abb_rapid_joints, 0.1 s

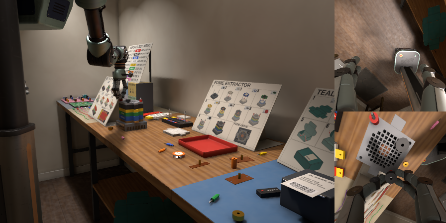R joints 33 -8 67 -7 -100 -159, 585 -168 179, 0 0 -100, -95 31 0, 20, tips 0 -19 145, 12 18 146, -12 18 147. L joints -5 24 123 27 -115 105, 367 309 221, 0 0 -100, 0 -100 0, 126, tips 0 75 145, 12 -74 147, -12 -74 147. Torso joints 891. Base. Camera -796 -615 350, 97 13 -18, 14 -99 0
T_ROB_R: MoveAbsJ [32.7,-8.3,67.1,-6.8,-99.8,-158.8], vmax, fine, tool0;
T_ROB_R: g_MoveTo 19.9;
T_ROB_R: Set_thumb [0.0,-19.0,145.3];
T_ROB_R: Set_index [11.5,18.4,146.4];
T_ROB_R: Set_middle [-11.5,17.6,146.7];
T_ROB_L: MoveAbsJ [-5.1,24.4,123.4,27.0,-115.1,104.5], vmax, fine, tool0;
T_ROB_L: g_MoveTo 126.1;
T_ROB_L: Set_thumb [0.0,75.1,145.4];
T_ROB_L: Set_index [11.5,-74.1,146.5];
T_ROB_L: Set_middle [-11.5,-74.1,146.5];
Set_torso [891.1];
Set_base [0.0,0.0,0.0];

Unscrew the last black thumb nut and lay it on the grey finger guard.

T_ROB_R: MoveAbsJ [32.6,-8.2,67.2,-6.8,-99.8,-131.4], vmax, fine, tool0;
T_ROB_R: g_MoveTo 24.4;
T_ROB_R: Set_thumb [0.0,-21.2,145.4];
T_ROB_R: Set_index [11.5,20.2,146.4];
T_ROB_R: Set_middle [-11.5,20.0,146.7];
T_ROB_L: MoveAbsJ [-5.1,24.3,123.3,27.0,-115.1,104.5], vmax, fine, tool0;
Set_base [0.0,0.2,0.0];
